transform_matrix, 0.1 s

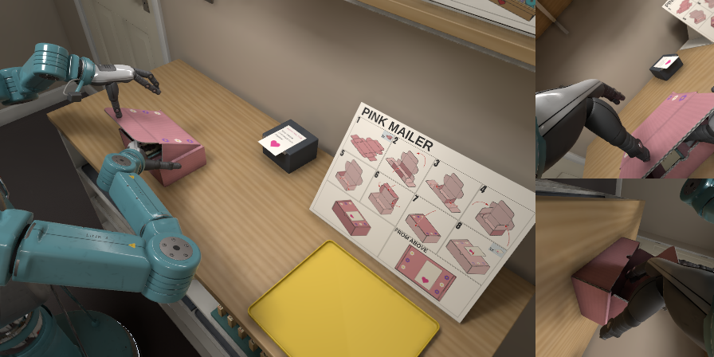R 510 -26 907, 86 -2 -50, 1 100 -1, 96, tips 15 -12 123, 21 106 124, 4 107 125. L 525 85 1013, 30 -6 -95, -93 18 -31, 96, tips 15 12 123, 21 -104 125, 4 -106 125. Base. Camera 157 -797 1630, 48 51 -71, 73 -69 0
right matrix: -0.502 0.010 0.865 0.510 -0.007 1.000 -0.016 -0.026 -0.865 -0.014 -0.502 0.907; gripper: 0.096; thumb: 0.015 -0.012 0.123; index: 0.021 0.106 0.124; middle: 0.004 0.107 0.125
left matrix: -0.195 -0.933 0.302 0.525 -0.981 0.185 -0.062 0.085 0.002 -0.308 -0.951 1.013; gripper: 0.096; thumb: 0.015 0.012 0.123; index: 0.021 -0.104 0.125; middle: 0.004 -0.106 0.125
base: 0.000 0.000 0.000

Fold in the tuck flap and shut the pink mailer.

right matrix: -0.524 0.010 0.852 0.498 -0.008 1.000 -0.017 -0.026 -0.852 -0.015 -0.524 0.909; index: 0.021 0.105 0.125; middle: 0.004 0.106 0.125
left matrix: -0.196 -0.933 0.303 0.525 -0.981 0.185 -0.062 0.085 0.002 -0.309 -0.951 1.013; thumb: 0.015 0.013 0.122; index: 0.021 -0.106 0.124; middle: 0.004 -0.107 0.125
